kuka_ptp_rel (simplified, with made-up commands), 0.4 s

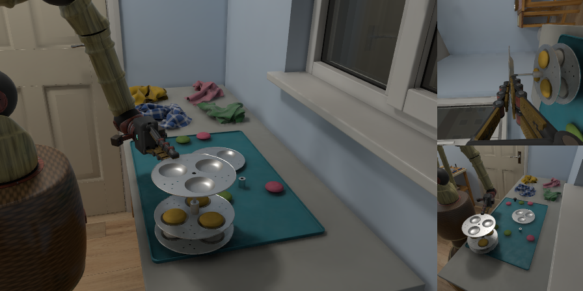R joints -15 -8 84 88 -81 92 74, 404 -180 183, 11 -99 0, 0 0 -100, 2. Torso joints 185. Base. Camera 94 -964 617, 44 79 -43, 88 -48 3

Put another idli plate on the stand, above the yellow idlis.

PTP_REL {A1 0.07, A2 0.39, A3 0.16, A4 -0.31, A5 -0.06, A6 -0.05, A7 0.24}
GRIP(0.3)
